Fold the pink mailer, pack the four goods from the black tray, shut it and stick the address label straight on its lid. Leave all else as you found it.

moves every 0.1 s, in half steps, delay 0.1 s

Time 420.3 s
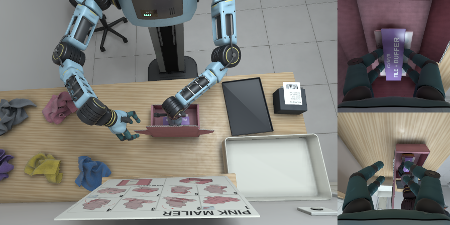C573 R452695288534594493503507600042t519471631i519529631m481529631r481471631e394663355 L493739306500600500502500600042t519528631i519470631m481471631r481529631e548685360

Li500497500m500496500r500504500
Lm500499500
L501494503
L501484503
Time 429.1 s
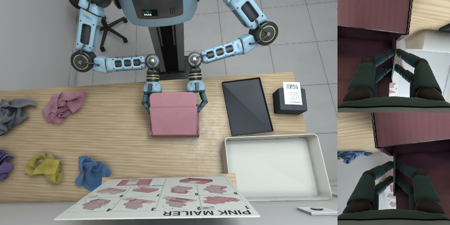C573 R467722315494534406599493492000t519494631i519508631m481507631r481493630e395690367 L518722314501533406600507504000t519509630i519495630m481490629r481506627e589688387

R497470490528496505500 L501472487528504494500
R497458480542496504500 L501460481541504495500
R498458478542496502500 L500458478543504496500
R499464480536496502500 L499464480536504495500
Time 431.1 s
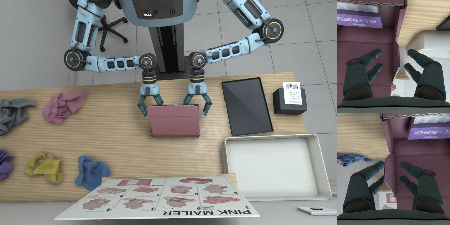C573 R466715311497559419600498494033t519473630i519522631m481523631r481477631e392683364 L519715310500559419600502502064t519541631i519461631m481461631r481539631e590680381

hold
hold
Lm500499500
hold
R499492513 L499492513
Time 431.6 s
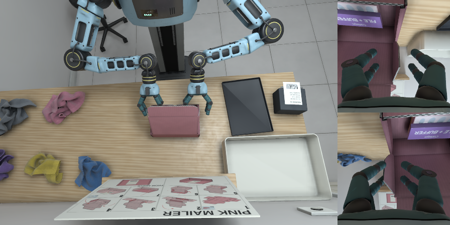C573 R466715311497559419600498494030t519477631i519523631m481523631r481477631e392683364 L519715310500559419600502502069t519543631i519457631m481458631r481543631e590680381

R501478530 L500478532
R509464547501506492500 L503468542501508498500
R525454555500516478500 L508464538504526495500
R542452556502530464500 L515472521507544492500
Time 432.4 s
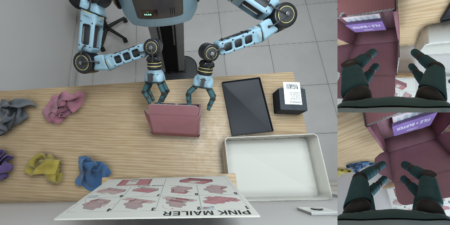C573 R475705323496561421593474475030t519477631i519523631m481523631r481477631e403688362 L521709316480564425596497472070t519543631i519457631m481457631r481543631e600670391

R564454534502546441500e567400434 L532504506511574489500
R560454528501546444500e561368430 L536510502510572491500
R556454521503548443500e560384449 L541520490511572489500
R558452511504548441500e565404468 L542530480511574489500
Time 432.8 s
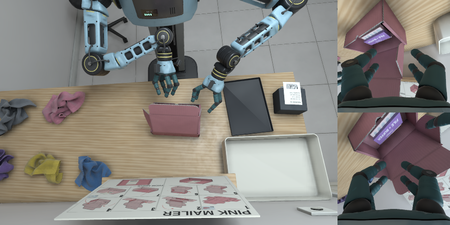C573 R487697329496563422566443450030t519477631i519523631m481523631r481477631e418673352 L527711317455571446572494431070t519543631i519457631m481457631r481543631e606660399

R562450497503548439500e558422480 L540540471511576489500
R564450480503548439500e555430488 L528546462511578489500
R558454467502544442500e544436492 L510550459511580489500
R550462462503538449500e532448496 L494550461509576489500
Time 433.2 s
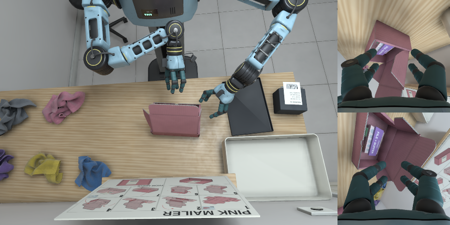C573 R498689328496566425528428436030t519477631i519523631m481523631r481477631e428661349 L533718313443578473537496407070t519543631i519457631m481457631r481543631e602664390

R538472466501530460500e522460498 L480544468508566490500
R525480476501520470500e515472500 L477534478506552491500
R512488486 L480522490503532493500
R504494495
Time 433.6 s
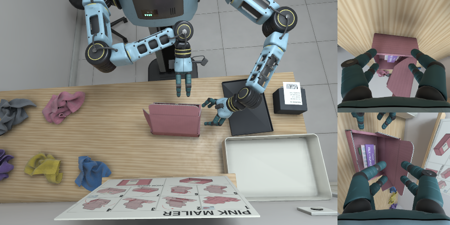C573 R504685322497567426502426433030t519477631i519523631m481523631r481477631e431656349 L531725308441581497504499400070t519543631i519457631m481457631r481543631e594668379

hold
hold
hold
hold
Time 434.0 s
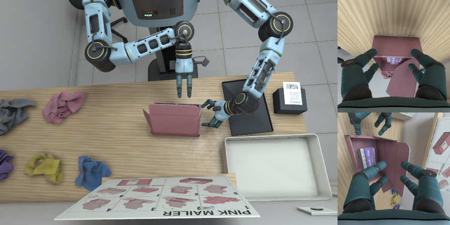C573 R505684321498567426499426433030t519477631i519523631m481523631r481477631e431655349 L530727308443582501498500400070t519543631i519457631m481457631r481543631e592669376

hold
hold
R497498503 L497498501
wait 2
R484498507499492508500e482480497 Lt500491500i500509500m500509500r500491500
R471496512500480517500e467466495 Lt500487500i500513500m500513500r500488500
R457498517500466528500e448460496 Lt500487500r500488500
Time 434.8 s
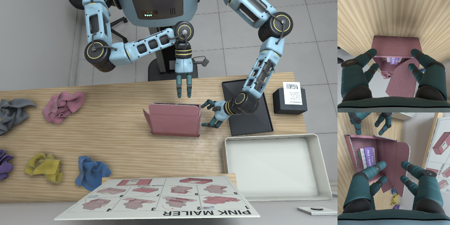C573 R504684321499567426500426433030t519477631i519523631m481523631r481477631e430655349 L530727307443582501498500400068t519542631i519458631m481458631r481542631e592669376

R447500520498458536500e436462498 L499496504500498500500t500488500i500512500m500512500r500488500
R444506516499452540500 L500488506500490500500t500499500i500502500m500502500r500498500e511494511
R448512511498448542500 L504474512497480501500t500491498i500515497m500515497r500485497
R453520505499448545500 L509458521497466501500t500496500i500504500m500504500r500495500
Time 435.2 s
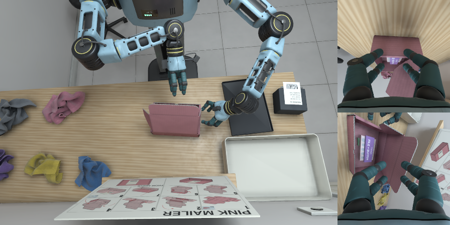C573 R497684324503566425527427437030t519477631i519523631m481523631r481477631e421648348 L530726308443582500499500400040t519527631i519471631m481471631r481529631e592669377

R457530500499448545500 L512448529495454502500i500504500m500504500
R462536493499448545500 L511444530495446502500t500493499i500511498m500511498r500489498
R464540488499446545500e444504510 L510444530495442502500t500482494i500528489m500528489r500472489
R465542486499446545500e446506511 L502448527495442502500t500496500i500506499m500507499r500493499
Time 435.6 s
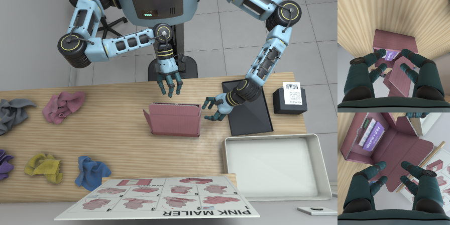C573 R490690324509567426565440453030t519477631i519523631m481523631r481477631e409645350 L532718311445581482526497403023t519520630i519481630m481481630r481519630e601663388

R465540486499446545500 L497452523497442503500t500506502i500491502m500491502r500509502
R461536489499448545500 L491456518497442503500i500483506
R459530490497448544500 L486462514497442503500m500488503r500512503
R455522495497448544500 L481466510495442502500
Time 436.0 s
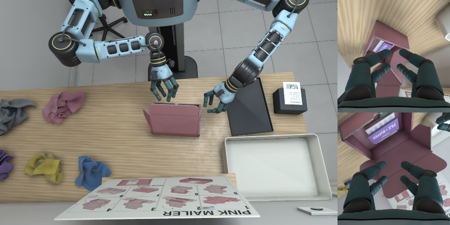C573 R484696321513570429589460477030t519477631i519523631m481523631r481477631e401645352 L532710314453580463556495417025t519522631i519480630m481480630r481520630e605659395

R449516497497446544500 L474470505495440502500m500498501
R442510498499446545500 L470472501495440502500
R439506497499446545500 L467474497495440502500
R436504494499448545500 L465476497495442502500
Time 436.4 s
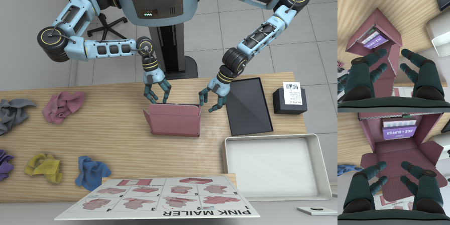C573 R476699320517572433598484507030t519477631i519523631m481523631r481477631e391641356 L529706314467579448580494440029t519523631i519477631m481477631r481523631e604659393

R435502489497448544500e443472540 L465476497492444503500
R437502485498450542500e449472540 L469478496493452501500e467510442
R440502482499452540500 L475482497495460502500
R447502481498458536500 L483488500497474501500
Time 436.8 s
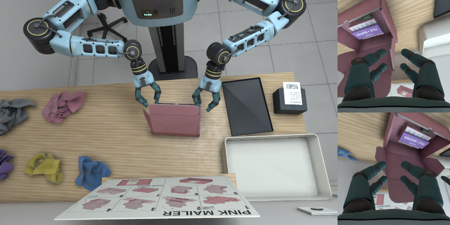C573 R466700318518576437593508535030t519477631i519523631m481523631r481477631e382637363 L524702313484576438594493467030t519523631i519477631m481477631r481523631e599661384

R457502483499466530500
R474502490499478519500
hold
hold
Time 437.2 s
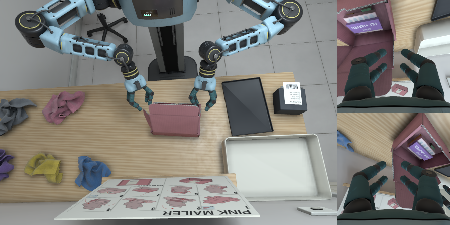C573 R459700316517578440583521552030t519477631i519523631m481523631r481477631e379636366 L523701313489576436597493475030t519523631i519477631m481477631r481523631e598661382

hold
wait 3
L501500503
hold
hold
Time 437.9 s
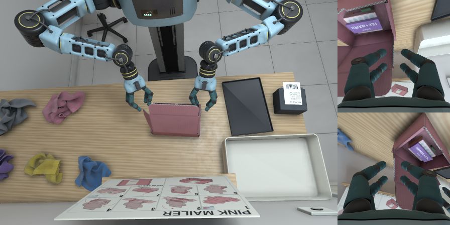C573 R459700316517578440582522552030t519477631i519523631m481523631r481477631e379636366 L523701313489576436597493475030t519523631i519477631m481477631r481523631e598661382

hold
R505510493500504500500t500506500i500495500m500495500r500505500 L499510493t500496500i500505500m500505500r500496500
R509522484501506498500 L497520481500498500500
R512532477501506498500t500506500m500495500 L495530474t500495500i500505500m500505500r500496500
R510536474t500506500i500495500m500495500r500505500 L495534470499498502500t500495500i500505500m500505500r500496500
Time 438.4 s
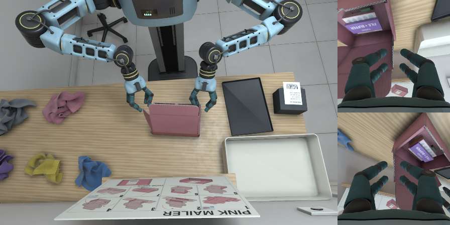C573 R460702314516579440584522550021t519482631i519519631m481520631r481481631e381637364 L523703311489576436597493475023t519520631i519481631m481480631r481520631e597663381

R508536475498502499500t500506500i500495500m500495500r500505500 L494534472t500496500i500505500m500505500r500496500
R506532479t500506500i500495500m500495500 L494532476t500495500i500505500m500505500r500496500
R504522484t500506500i500495500m500495500r500505500 L496522483t500496500i500505500m500505500r500496500
Rt500506500i500495500m500495500r500505500 Lt500496500i500505500m500505500r500496500
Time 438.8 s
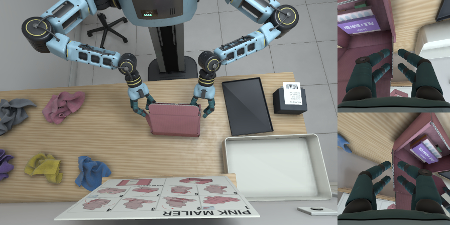C573 R461708310515578440584521549011t519488631i519515631m481515631r481485631e383639362 L522708307489576436597494476014t519515631i519485631m481485631r481517631e595665379

Rt500506500i500495500m500495500r500505500 Lt500495500i500505500m500505500r500496500
Ri500495500m500495500r500505500 Li500505500m500505500r500496500
Rt500500499i500495500m500495500r500505500 Lt500495500i500506500m500505500r500496500
R501500503501502498500i500500499m500499500r500505500 Lt500495500i500501500m500501500r500496500
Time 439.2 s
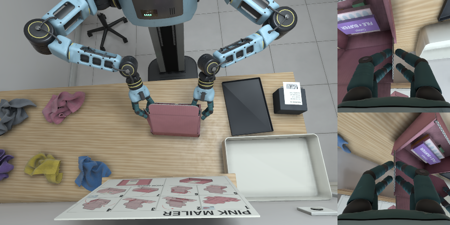C573 R462709309515578440584522549000t519494632i519510631m481510631r481491631e384640361 L522710306489576436597494476003t519509631i519490632m481490631r481512631e594665379

R502498501504510495500t500504498i500497498m500497498r500502499 L498496499503496499500t500495500r500501500
R506498500506520491500t500509497i500493497m500493496r500506497 L497494497506494500500t500498498i500507497m500506497r500497498
R509496499509530489500t500511496i500488495m500488494r500510494 L496494494510490502500t500496497i500513494m500512494r500492496
R512494498510538487500t500510496i500486494m500486494r500511494e526498483 L494492493512488503500t500493496i500516493m500516493r500488495
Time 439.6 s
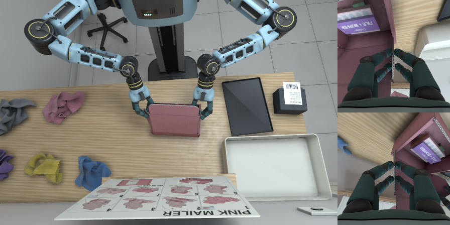C573 R462709309514579440588518544000t519495631i519510631m481509631r481493631e385640360 L522710305490577437597494478000t519507631i519492632m481491631r481509630e593665377

R514492497510544485500e534500479 L495490491511486504500t500492496i500513494m500513494
R515492495510550485500e539502477 L492490493513484505500t500491496i500511495r500492497
R519494497507558483500e547508474 L491492494510478506500
R522496498506566481500e554508472 L488494497508470507500
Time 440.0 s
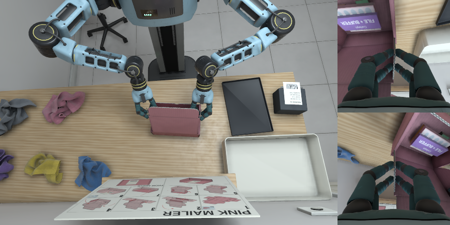C573 R464708308506582443597508522000t519495631i519509631m481508631r481494630e391641356 L521709304493581442599498485000t519508631i519494631m481492631r481507629e590665373

R524496499502572479500 L487496499505464509500
R523498501499572480500 L487498501501462509500
R519506512486552486500 L491506511490472509500
R510514523474528494500 L497514525475484507500
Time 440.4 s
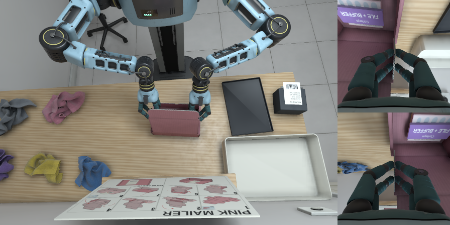C573 R468708307492583445598498483000t519495631i519509631m481508631r481494630e401643352 L519708303500583444600503504000t519508631i519494631m481492631r481507629e586666370

R504524534463508500500 L502522533464496505500
R501528539457498504500 L504528538458502503500
R500530537457494506500e530518490 L505530536457506500500
R499532534458494507500e537518489 L505532535457508500500
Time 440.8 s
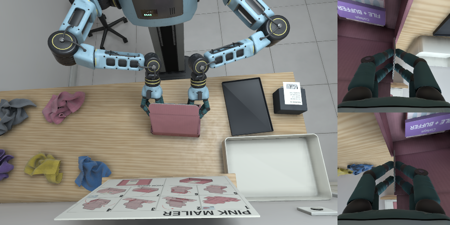C573 R469712312488570430597494477000t519495631i519509631m481509631r481494630e405645351 L519712307500570429600506506000t519508631i519494631m481492631r481506629e590671376

R499532530461494506500 L505532530461508500500
R498530527465494507500 L504530527464506498500
R499528523467494506500 L502528522468506498500
R498524521473494504500 L501524520472504500500
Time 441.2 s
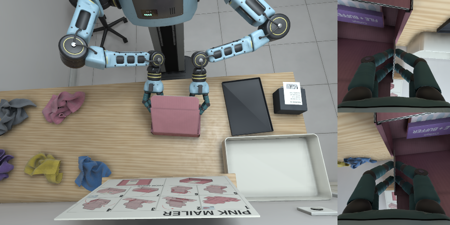C573 R469716316489553416598494483000t519495631i519509631m481509631r481494630e411649349 L520716312497553415600506501000t519508631i519494631m481492631r481506629e593675382

R498516514481496503500m500486493r500509496 L501516513481504499500
hold
hold
hold
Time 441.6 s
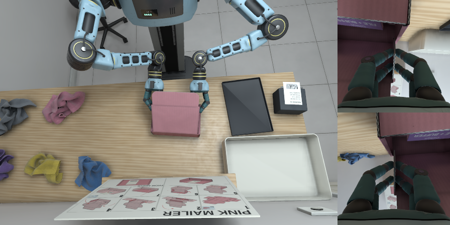C573 R469719318490544411599494486000t519495631i519509631m481508631r481494630e414652349 L520719313496544410600506498000t519508631i519494631m481492631r481507629e594677384

hold
R497500501t500507497i500490496m500490495r500507497
Rt500502499i500497499m500496499r500502499
Rt500499500i500501500m500501500r500499500
Rt500497500i500503500m500503500r500497500
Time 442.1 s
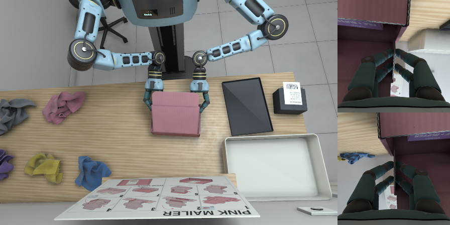C573 R469719318490544411599494486000t519493631i519509631m481510631r481493630e414652349 L520719313496544410600505498000t519508631i519494631m481492631r481507630e594677384

Rt500495500i500505500m500505500r500495500
Rt500482499i500516500m500516499r500484500
Rt500481499i500512500m500513500r500486501
Rt500484499m500509500
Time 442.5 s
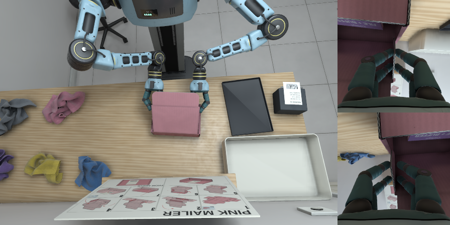C573 R469719318490544411599494486025t519479631i519520631m481521631r481482631e414652349 L520719313496544410600505498000t519508631i519494631m481492631r481507630e594677384

Rt500496500 Li500510496r500492496
Rt500503500
hold
Rr500499500
